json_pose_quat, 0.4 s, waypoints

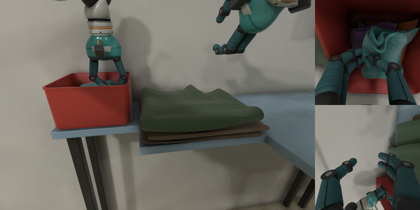R 556 -224 1005, 94 -2 -34, -34 0 -94, 50, tips 0 -34 145, 12 33 147, -12 33 146. L 631 63 855, 9 -1 -100, 1 100 -1, 4, tips 0 7 144, 12 -16 145, -12 -12 147. Base. Head -8 23. Camera 192 -14 981, 91 -14 -39, -15 -99 0
{"right": {"position": [0.556, -0.224, 1.005], "rotation": [0.400, -0.574, 0.582, -0.414], "gripper": 0.050, "thumb": [0.000, -0.034, 0.145], "index": [0.012, 0.033, 0.147], "middle": [-0.012, 0.033, 0.146]}, "left": {"position": [0.631, 0.063, 0.855], "rotation": [0.044, 0.004, 0.999, -0.005], "gripper": 0.004, "thumb": [0.000, 0.007, 0.144], "index": [0.012, -0.016, 0.145], "middle": [-0.012, -0.012, 0.147]}, "base": [0.000, 0.000, 0.000], "head": [-0.148, 0.398]}

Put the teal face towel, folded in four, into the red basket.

{"right": {"index": [0.012, 0.033, 0.146]}, "left": {"position": [0.631, 0.063, 0.854], "rotation": [0.042, 0.005, 0.999, -0.006], "gripper": 0.036, "thumb": [0.000, 0.029, 0.145], "index": [0.012, -0.026, 0.147], "middle": [-0.012, -0.027, 0.146]}}
